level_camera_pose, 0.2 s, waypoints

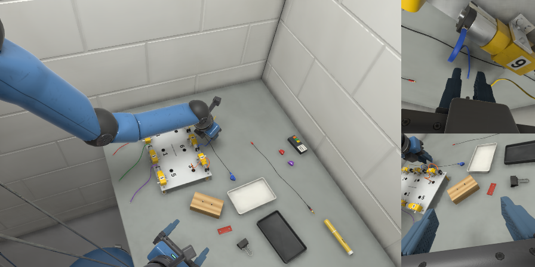R 33 821 283, 44 55 71, 76 20 -62, 94. L 117 943 727, 31 90 32, -72 0 69, 22. Base. Camera 983, 6 79 61, 100 -8 0
R508705321544555571576520438094 L529736432531590532428500569022 B500500500

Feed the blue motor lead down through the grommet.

L530738432530590532428500569014
